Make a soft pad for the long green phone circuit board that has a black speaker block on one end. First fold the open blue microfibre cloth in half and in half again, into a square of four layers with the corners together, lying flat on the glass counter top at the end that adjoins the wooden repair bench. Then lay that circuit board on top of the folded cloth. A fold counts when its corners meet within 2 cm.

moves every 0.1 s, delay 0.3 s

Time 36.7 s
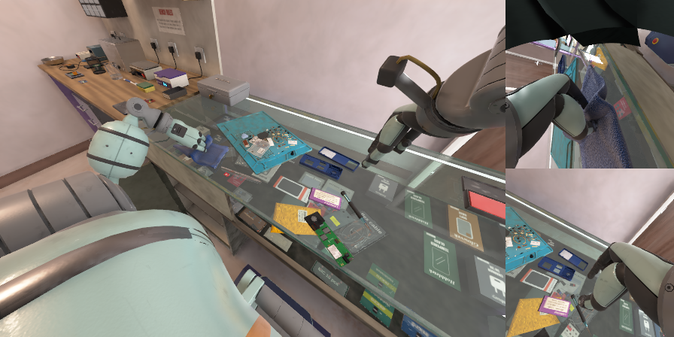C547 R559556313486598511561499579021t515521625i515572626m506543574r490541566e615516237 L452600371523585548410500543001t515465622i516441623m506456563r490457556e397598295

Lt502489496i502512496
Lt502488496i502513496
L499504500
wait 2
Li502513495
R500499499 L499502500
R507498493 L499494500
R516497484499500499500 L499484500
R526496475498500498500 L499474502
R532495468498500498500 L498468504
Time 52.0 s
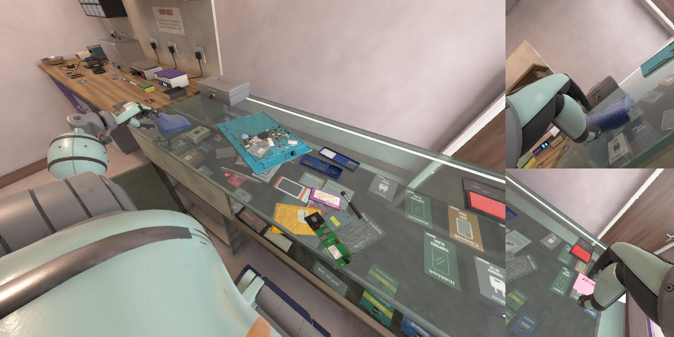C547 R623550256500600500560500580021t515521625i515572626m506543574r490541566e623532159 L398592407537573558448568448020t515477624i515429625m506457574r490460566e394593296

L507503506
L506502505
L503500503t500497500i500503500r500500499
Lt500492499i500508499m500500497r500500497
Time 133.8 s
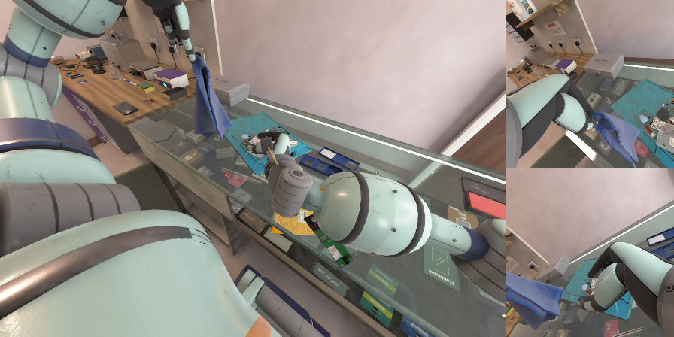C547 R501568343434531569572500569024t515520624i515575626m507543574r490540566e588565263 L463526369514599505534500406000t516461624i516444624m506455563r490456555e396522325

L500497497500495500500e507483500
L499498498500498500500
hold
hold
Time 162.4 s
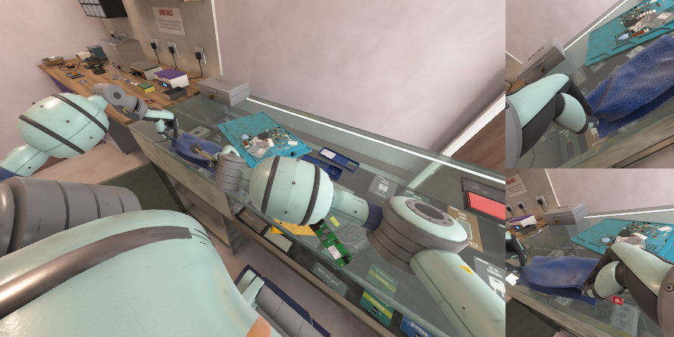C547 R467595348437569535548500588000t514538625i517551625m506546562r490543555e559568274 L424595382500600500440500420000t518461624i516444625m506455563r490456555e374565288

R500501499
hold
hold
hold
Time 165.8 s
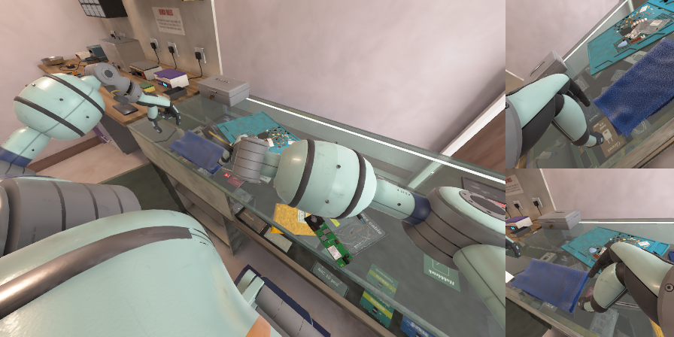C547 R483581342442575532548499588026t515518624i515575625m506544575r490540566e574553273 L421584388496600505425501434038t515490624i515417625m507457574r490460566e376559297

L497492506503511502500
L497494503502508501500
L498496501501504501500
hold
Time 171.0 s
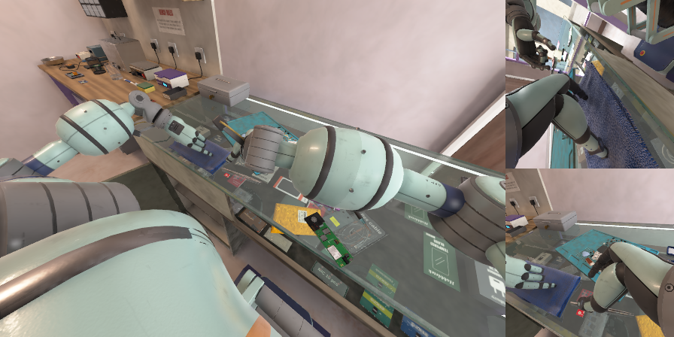C547 R486579342443576531548500588026t515518624i515575625m506544575r490540566e576552273 L451599372532585542420500560064t515507624i515400625m507457574r490460566e378565297

L483500514500496500500t502500500
L479501518500494500500
L478501519500493500500
L477500520500493500500t502501500
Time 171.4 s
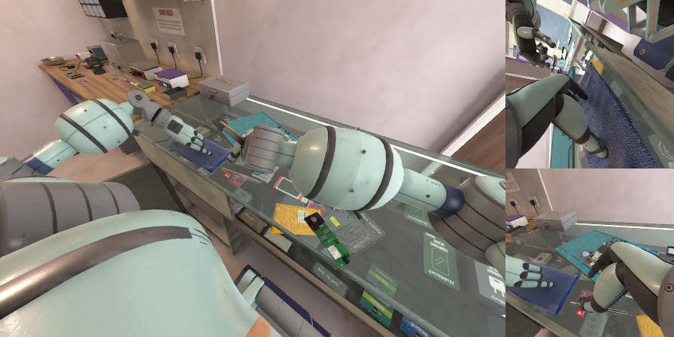C547 R486579342443576531548500588026t515518624i515575625m506544575r490540566e576552273 L447600375530585543419500558064t514507624i515398625m507457574r490460566e378564298

L477500520500493500500
L477501520500492500500t502501500i500502501
L478501519500490500500t502502500
L481500516500488501500i501501500
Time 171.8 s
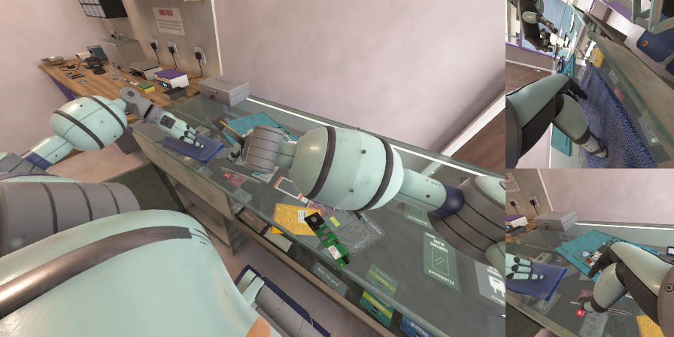C547 R486579342443576531548500588026t515518624i515575625m506544575r490540566e576552273 L437600384526585545413500549064t515507624i515398625m507457574r490460566e378562300

L485500514500487501500
L488501511500487500500
L489501510500487500500i501497499
L489501510501487500500i501496499
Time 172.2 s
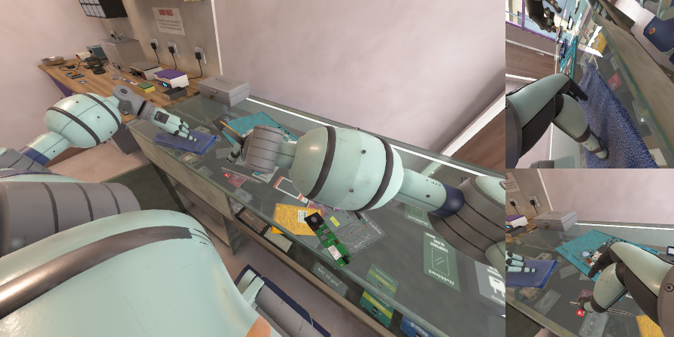C547 R486579342443576531548500588026t515518624i515575625m506544575r490540566e576552273 L429600392518586549406500534064t515508624i515402626m507457574r490460566e378561300

L489501510501486500500i501495499
L490501510500486500500i501495499
L490501510500486500500i501496499
L489501510500486500500
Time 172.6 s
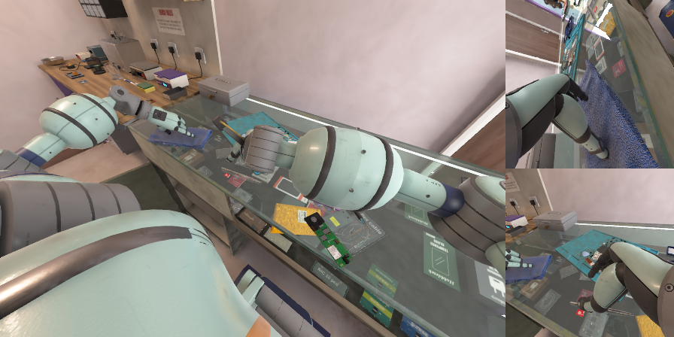C547 R486579342443576531548500588026t515518624i515575625m506544575r490540566e576552273 L424600397508585552401500515065t515508624i515400626m507457574r490460566e378561299

L489501510500487500500
L490500510500487500500
L490501509500486500500t501503500
L491501507500486500500
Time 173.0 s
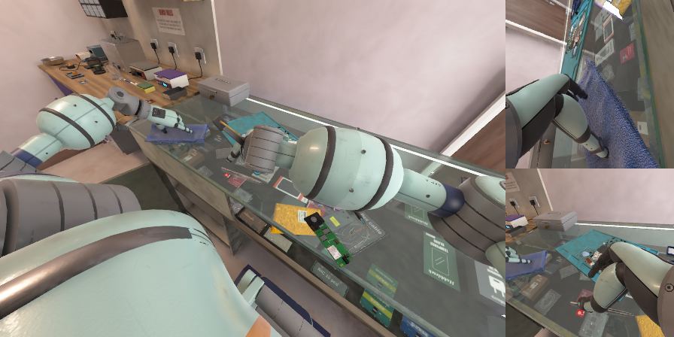C547 R486579342443576531548500588026t515518624i515575625m506544575r490540566e576552273 L419600402497585552400500495065t515507624i516397625m507457574r490460566e377560298

L492501506500487500500
L492501505500487500500i499500500
L492500504500487500500
L493501503500487500500i500501500
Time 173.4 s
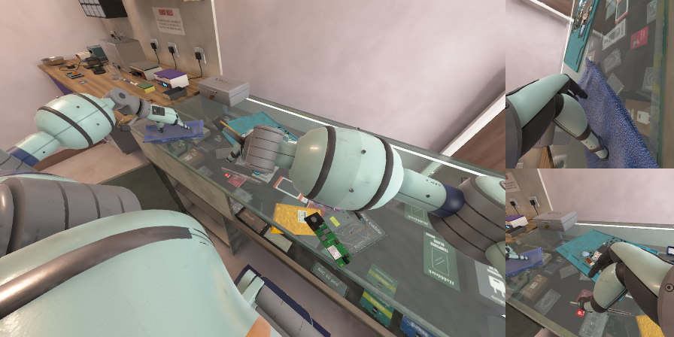C547 R486579342443576531548500588026t515518624i515575625m506544575r490540566e576552273 L415600406487586550403500475067t515509624i516396624m507457574r490460566e376559298

L494501502501486500500
L494501502501486500500
L493501503500487500500
L493501503500487500500i501501501
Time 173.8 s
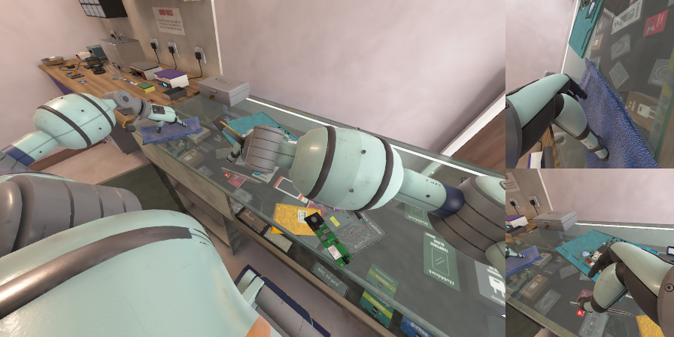C547 R486579342443576531548500588026t515518624i515575625m506544575r490540566e576552273 L412600407477585547410500457067t515509624i515397624m507457574r490460566e376557297

L493501503500486500500
L493501503500486500500
L492501503500487500500
L492501503500487500500i501502500
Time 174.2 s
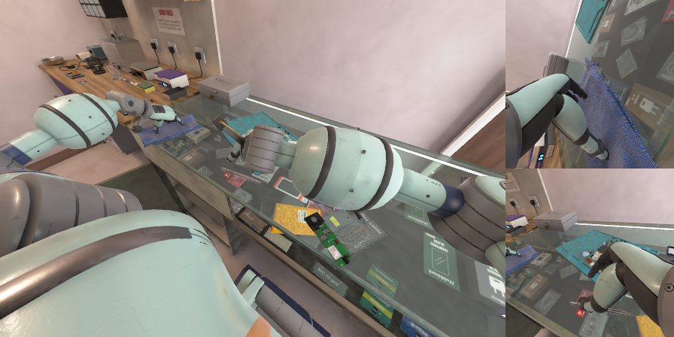C547 R486579342443576531548500588026t515518624i515575625m506544575r490540566e576552273 L409600409468585542420500440068t515509624i515396624m507457574r490460566e375555297

L493501503500487500500
L494501503500489500500i500501500
L495501502500492500500
hold
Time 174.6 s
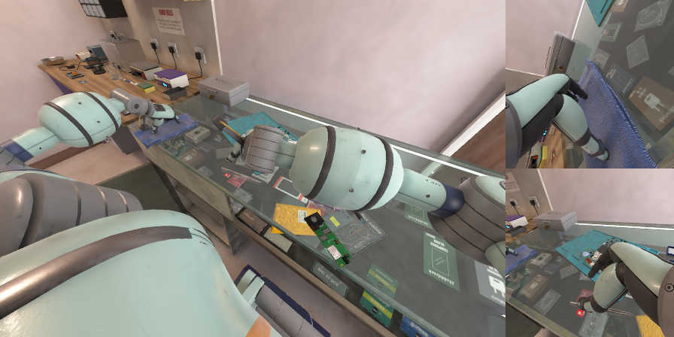C547 R486579342443576531548500588026t515518624i515575625m506544575r490540566e576552273 L406600410461585535434500425068t515510623i515398624m507457574r490460566e376554299

Li500502500
Li500503501
Li501504501
Li501505501
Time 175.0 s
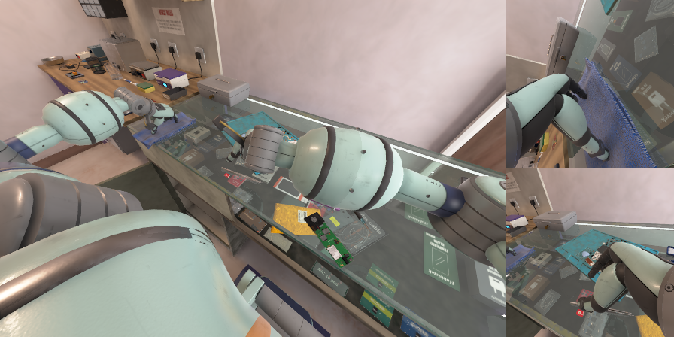C547 R486579342443576531548500588026t515518624i515575625m506544575r490540566e576552273 L404600411459585532439500421067t515510623i515398624m507457574r490460566e376554300

Lt501499500i501506501
Li501505502
Lt501498500i501505502
Li501506502
Lt501497500
hold
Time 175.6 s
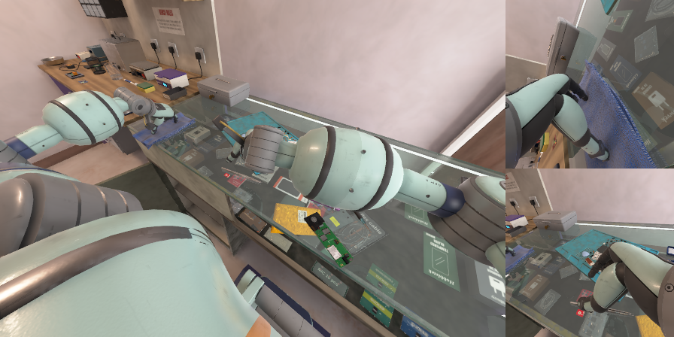C547 R486579342443576531548500588026t515518624i515575625m506544575r490540566e576552273 L404600411459585532439500421065t515510623i515402626m507457574r490460566e376554300

L499502498t501497500
Li502502500
Lt501498501i502501500
Li502500500
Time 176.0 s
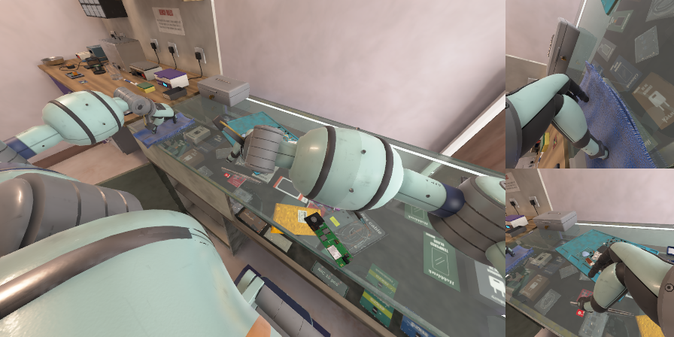C547 R486579342443576531548500588026t515518624i515575625m506544575r490540566e576552273 L404600411459585533439501421061t516507623i515405627m507457574r490460566e376554300

hold
Lt501499500
L500502499499500500500
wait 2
L499502498
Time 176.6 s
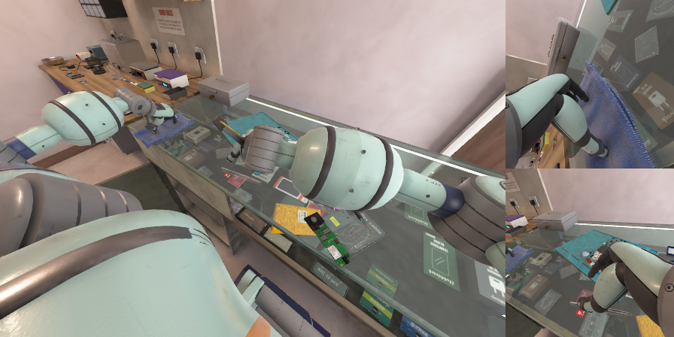C547 R486579342443576531548500588026t515518624i515575625m506544575r490540566e576552273 L404600411459585532439501421060t516506624i515405626m507457574r490460566e376554300

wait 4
Li501501500
hold
hold
hold
Li501502501
hold
Li501503501
hold
hold
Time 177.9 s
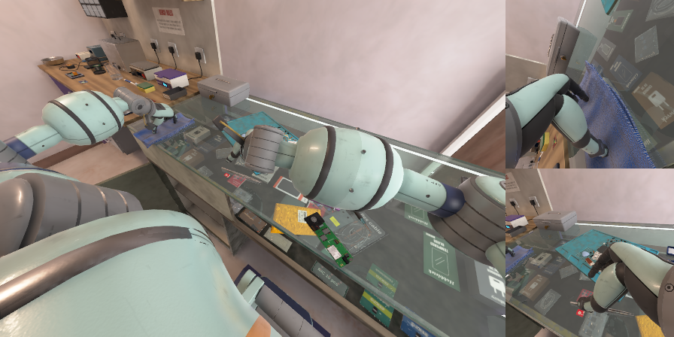C547 R486579342443576531548500588026t515518624i515575625m506544575r490540566e576552273 L404600411459585532439500421060t516506624i515405626m507457574r490460566e376554300

Li501502500
Li501501500
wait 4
Li501502501
Lt502500500
hold
hold
hold
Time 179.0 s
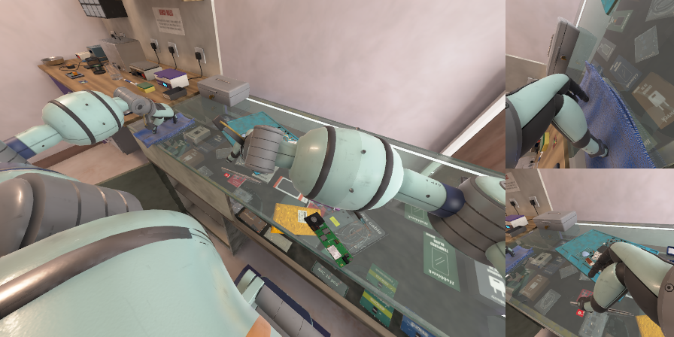C547 R486579342443576531548500588026t515518624i515575625m506544575r490540566e576552273 L404600411459585532439500421060t516506624i515405627m507457574r490460566e376554300

Li502501500
Lt502500500i502500500
Li501499500
Li501499500
Lt502500500
hold
Li501499500
Lt502500500
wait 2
Li501499500
hold
Li501499499
hold
Li501499499
hold
Li501501501
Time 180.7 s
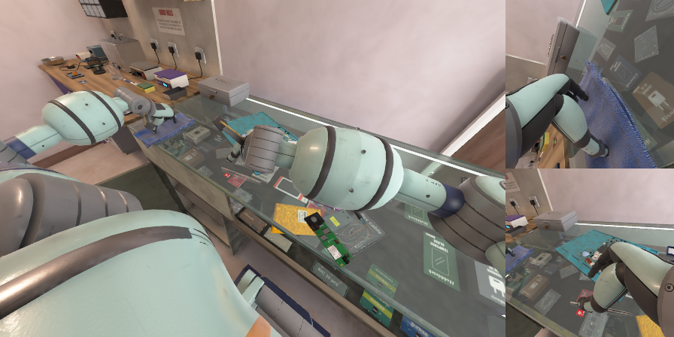C547 R486579342443576531548500588026t515518624i515575625m506544575r490540566e576552273 L404600411459585532439500421061t517506623i515402626m507457574r490460566e376554300

Li501503501
Li501504501
Li501505501
hold
Li501505501
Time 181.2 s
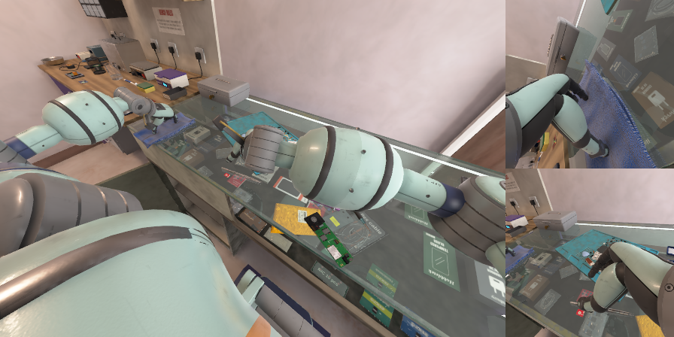C547 R486579342443576531548500588026t515518624i515575625m506544575r490540566e576552273 L404600411459585532439500421060t517506623i515404626m507457574r490460566e376554300

Li501505501
hold
Li501505501
hold
hold
Li501504501
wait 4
Li501502501
hold
hold
Li501500500
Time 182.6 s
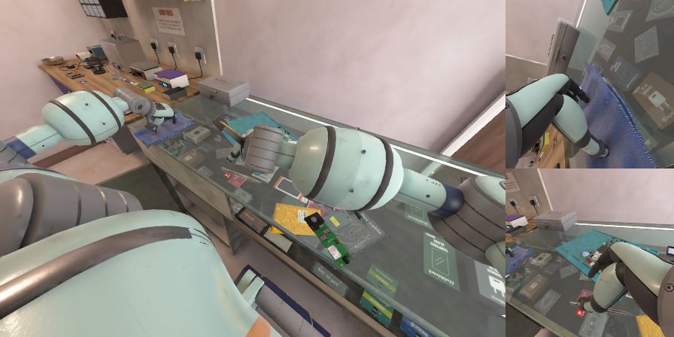C547 R486579342443576531548500588026t515518624i515575625m506544575r490540566e576552273 L404599411459585532439500421059t517506623i515408627m507457574r490460566e376554300

Li501499499
Li501497499
Li501497499
Li501497500
L500501499t501497502i500501501
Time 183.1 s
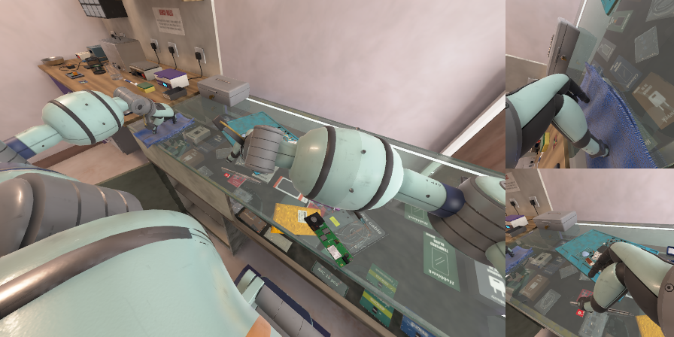C547 R486579342443576531548500588026t515518624i515575625m506544575r490540566e576552273 L404599411459585532439501421059t517506623i515407627m507457574r490460566e376554300

L500499499t502500500i501499500
L499494498t502501499i501498499
L499487498i501497499
L497481496500500499500t498495502i500496499
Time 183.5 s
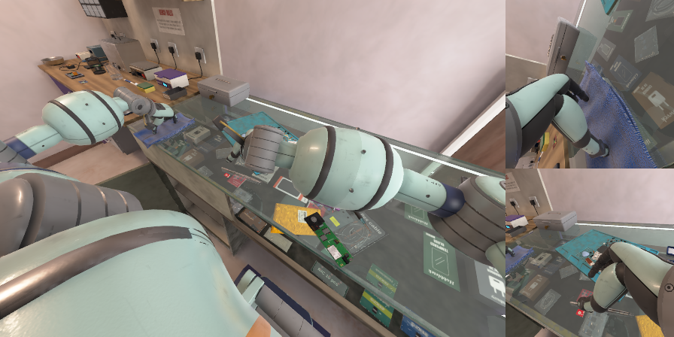C547 R486579342443576531548500588026t515518624i515575625m506544575r490540566e576552273 L404599411459585532439500421060t517505624i515404627m507457574r490460566e376554300

L495476494502500496500t496491502i499499499
L491475490503500492500t497488501i499502498e499506495
L486474486505500489500t498490499i499504498e498513489
L483475484507501488500t499492499
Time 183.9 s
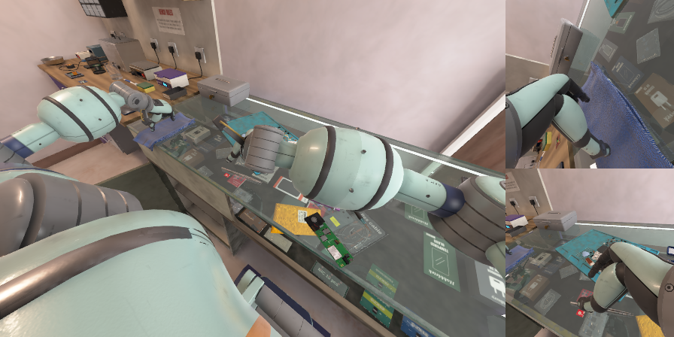C547 R486579342443576531548500588026t515518624i515575625m506544575r490540566e576552273 L404593410460586532439501421058t518504624i516405627m507457574r490460566e375554298

L482479482507501488500t500492500i500504499
L483484484507501489500t500495500i500507500
L487488487506500492500t500496500i500506500
L492492492503500495500t500498500i500505500
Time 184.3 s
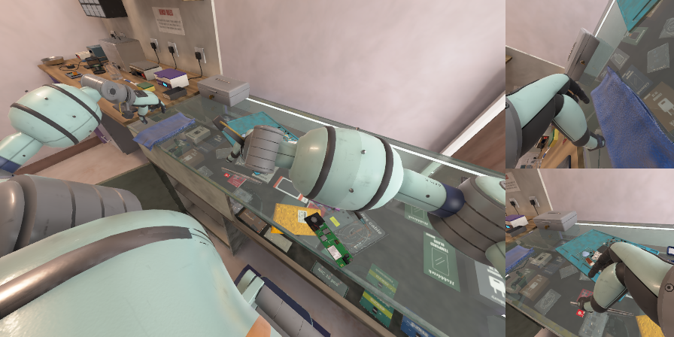C547 R486579342443576531548500588026t515518624i515575625m506544575r490540566e576552273 L398583405474588540440517422043t515491624i515410625m507457574r490460566e373562287

L496496496t500498500i500505500
L498499499500500499500t500497500i500506500m500500499r500500499
Lt500501500i500501500m499500500r500500499
Lt500499500i500501500r499500500
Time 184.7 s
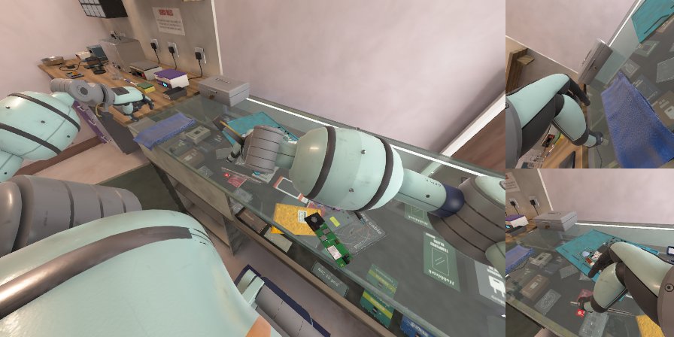C547 R486579342443576531548500588026t515518624i515575625m506544575r490540566e576552273 L394579400483588545442529424035t515487624i515417625m507457574r490460566e373565282

Lt500501500r500500501
hold
Le499491508
Le496481506
Le495476505
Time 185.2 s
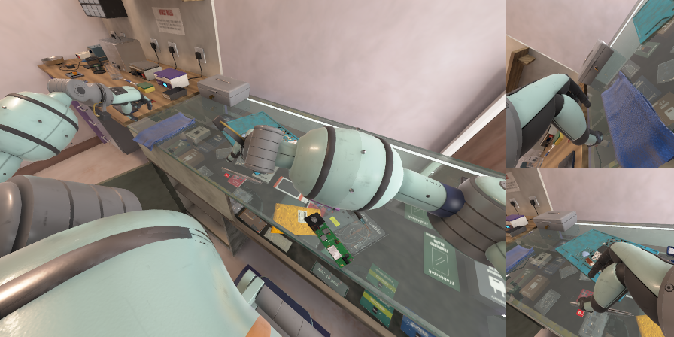C547 R486579342443576531548500588026t515518624i515575625m506544575r490540566e576552273 L394579400484588545442529424032t515486624i515421625m506457574r490460566e373565282

Le496475507
Le497476508
Le497475507
Le498476507
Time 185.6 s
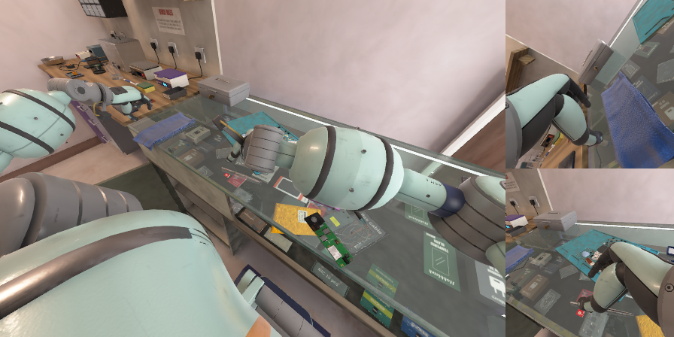C547 R486579342443576531548500588026t515518624i515575625m506544575r490540566e576552273 L394579400483588545442529424032t515486624i515421625m506457574r490460567e370557280

L499500498e499477508
Le500477510
Le501479512
Le501478511
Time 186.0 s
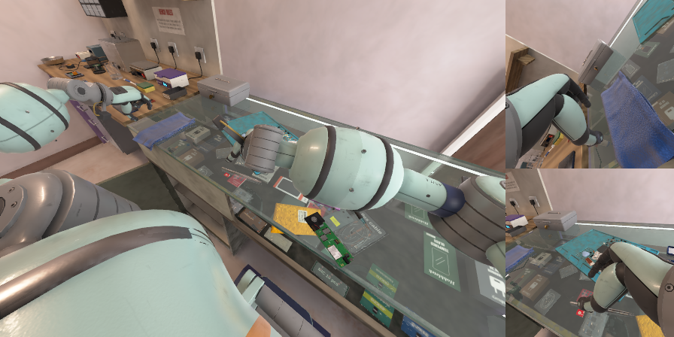C547 R486579342443576531548500588026t515518624i515575625m506544575r490540566e576552273 L394579400484588545442529424032t515486624i515421625m506457574r490460567e369548279

Re504502498 Le502478512
Le503480513
Le504478514
Le504479513
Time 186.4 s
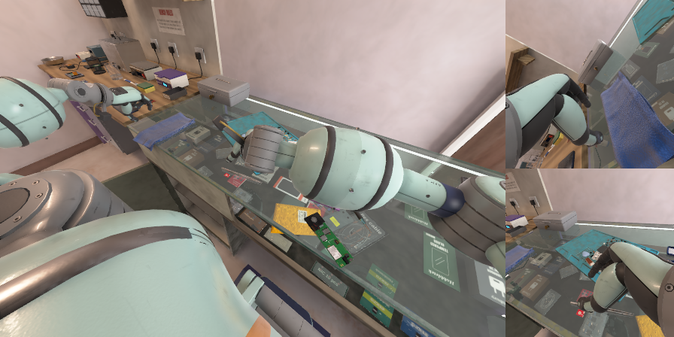C547 R486579342443576531548500588026t515518624i515575625m506544575r490540566e576552273 L394579400484588545442529424032t515486624i515421625m506457574r490460567e368539279

Le505480515
Le505480513
Le506482515
Le506483514
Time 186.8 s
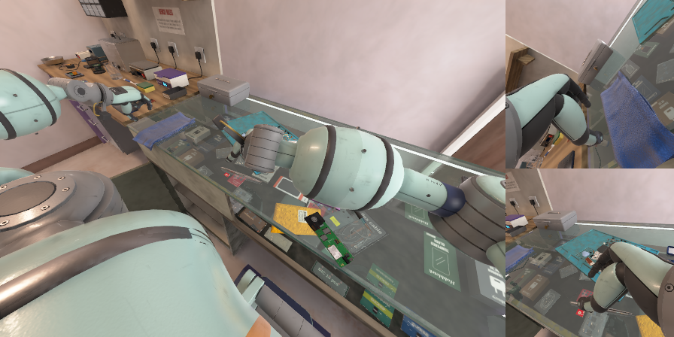C547 R486579342443576531548500588026t515518624i515575625m506544575r490540566e576552273 L394579400484588545442529424032t515486624i515421625m506457574r490460567e369530280

Le507482516
L496500497503500499500
L493501492506499497500
L488503487511497496500
